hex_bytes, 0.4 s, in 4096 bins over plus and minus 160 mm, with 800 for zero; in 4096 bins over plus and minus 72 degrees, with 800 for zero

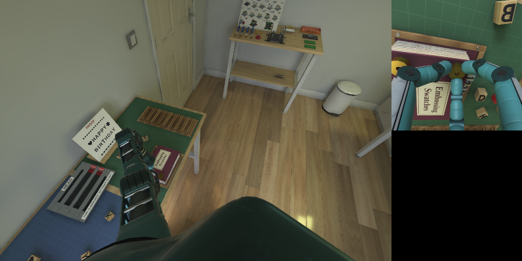R -234 800 385, -10 99 8, -78 -13 61, 18, tips 0 -17 152, 15 8 152, -16 9 152. Base. Head -52 52. Camera 870, 0 78 62, 100 0 0

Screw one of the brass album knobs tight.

8037FF801802740D83FA6800800800800800800800800800800800800800800
